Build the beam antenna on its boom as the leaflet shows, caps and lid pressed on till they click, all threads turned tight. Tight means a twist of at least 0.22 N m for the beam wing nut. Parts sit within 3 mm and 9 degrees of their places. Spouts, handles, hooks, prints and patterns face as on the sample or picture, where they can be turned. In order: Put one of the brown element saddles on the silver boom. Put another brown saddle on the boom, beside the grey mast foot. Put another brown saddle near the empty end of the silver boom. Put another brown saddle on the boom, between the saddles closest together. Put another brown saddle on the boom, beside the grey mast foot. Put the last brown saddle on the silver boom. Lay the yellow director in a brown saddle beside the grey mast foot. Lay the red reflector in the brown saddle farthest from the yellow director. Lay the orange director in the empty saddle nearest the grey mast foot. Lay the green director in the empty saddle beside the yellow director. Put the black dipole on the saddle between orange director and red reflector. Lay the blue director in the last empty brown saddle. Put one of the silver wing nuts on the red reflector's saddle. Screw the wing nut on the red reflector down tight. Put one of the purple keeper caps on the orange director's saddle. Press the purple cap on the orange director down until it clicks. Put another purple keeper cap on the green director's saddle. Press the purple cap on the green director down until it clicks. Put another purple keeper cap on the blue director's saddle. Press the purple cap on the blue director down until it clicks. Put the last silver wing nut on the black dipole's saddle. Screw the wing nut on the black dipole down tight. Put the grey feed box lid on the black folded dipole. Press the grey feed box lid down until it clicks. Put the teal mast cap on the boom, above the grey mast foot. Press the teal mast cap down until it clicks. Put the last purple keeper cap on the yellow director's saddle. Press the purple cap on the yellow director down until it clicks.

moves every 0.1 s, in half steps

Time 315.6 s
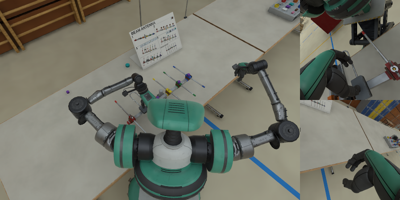C554 R627727458501600501507499600027t515526624i524568625m506568625r490540566l478539560e644707356 L491753415497600504433495574060t516492624i524417625m506417625r490460566l479461559e407709392

L494540504t498496501
L494542504
R498502506 L498502506498500498500
L498502506498500500500t497495502
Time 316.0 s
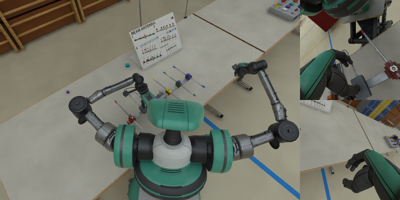C554 R627728458502600500507500600027t515526624i524568625m506568625r490540566l478539560e644708356 L491753416495600507433491574058t515489624i524417625m506417625r490460566l479461559e408709392

Lt498498501
Lt499500500
Lt500502500
R498500502 L498504500498500496500
